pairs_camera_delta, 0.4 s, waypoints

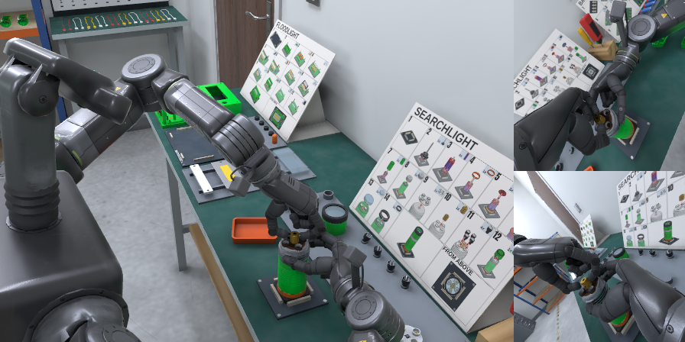R 77 153 928, -80 -7 59, 55 -46 70, 49, tips 19 16 124, 28 80 125, 6 80 125, -10 43 56, -22 42 51. L 70 127 922, 1 84 54, -99 -7 12, 11, tips 18 -28 107, 18 -65 108, 6 -44 74, -10 -41 65, -22 -39 59. Base. Camera 1533, 0 -85 -53

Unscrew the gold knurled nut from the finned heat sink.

R: position x=+0 y=+7 z=+3 rotation rx=-0.9 ry=-0.1 rz=-0.1 grip=-15 thumb thumb_x=+1 thumb_y=+48 thumb_z=-19 index index_x=-8 index_y=-30 index_z=-8 middle middle_x=+1 middle_y=-25 middle_z=-9 ring ring_x=+0 ring_y=-1 ring_z=+0 little little_x=+0 little_y=+0 little_z=+0 | L: position x=+3 y=+1 z=+0 rotation rx=-0.2 ry=+34.9 rz=+22.4 thumb thumb_x=+0 thumb_y=+0 thumb_z=+0 index index_x=+0 index_y=+0 index_z=+0 middle middle_x=+0 middle_y=+0 middle_z=+0 ring ring_x=+0 ring_y=+1 ring_z=+1 little little_x=+0 little_y=+0 little_z=+0 | base forward=+0 left=+0 turn_left=+0.0
